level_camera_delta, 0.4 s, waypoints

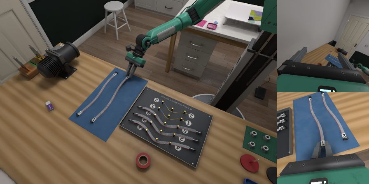R -71 683 618, -43 72 -54, -78 0 63, 16. L 380 217 39, -100 9 4, 2 -12 99, 110. Camera 710, -2 81 58, 100 2 0

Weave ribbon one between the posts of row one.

R479355467500493500484 L500500500500500500500
